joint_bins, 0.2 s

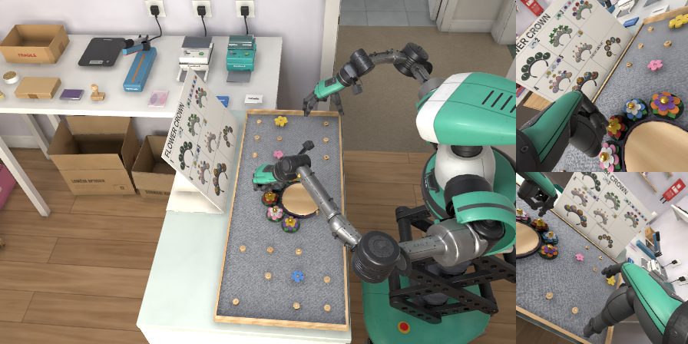R joints 77 79 -36 131 78 -90 46, 448 -270 150, 0 0 -100, 100 1 0, 96, tips 15 -12 123, 24 106 124, 7 106 126, -10 40 66, -21 39 59. L joints 112 29 -94 88 78 -60 35, 613 5 71, -1 0 -100, -87 49 1, 0, tips 21 -44 80, 18 -46 124, 6 -44 74, -10 -40 66, -22 -39 60. Torso joints 178. Base. Camera 515 883 1190, 10 -64 -76, -99 -9 -5

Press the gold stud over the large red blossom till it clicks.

128 128 128 128 128 128 128 255 128 128 128 128 128 128 128 128 128 128 128 128 128 128 128 126 127 127 127 126 129 129 0 128 128 128 128 128 128 128 128 128 128 128 128 128 128 128 128 128 128 128
